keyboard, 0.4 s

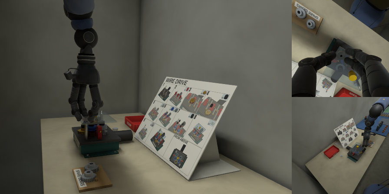R -201 187 822, 0 100 0, -79 0 62, 23, tips 0 -23 177, 15 22 177, -15 22 178. Camera 323, 0 14 99, 100 -3 0

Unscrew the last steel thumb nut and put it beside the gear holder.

> a2 s1 e41
